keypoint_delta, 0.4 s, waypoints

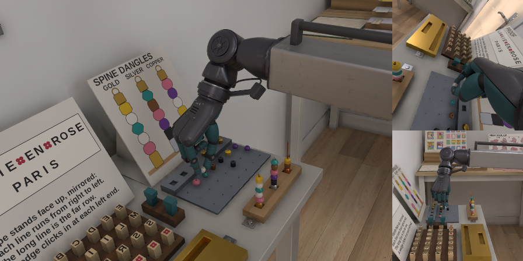R -33 435 588, 5 100 0, -82 4 -58, 0, tips 15 39 122, 16 62 122, 7 33 75, -8 28 66, -17 31 58. Base. Camera 1300, -5 51 86, 99 11 0

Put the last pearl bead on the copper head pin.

R589462521505500489500501497t501509496i501493498m500500496r500501497l500501500 B500500500
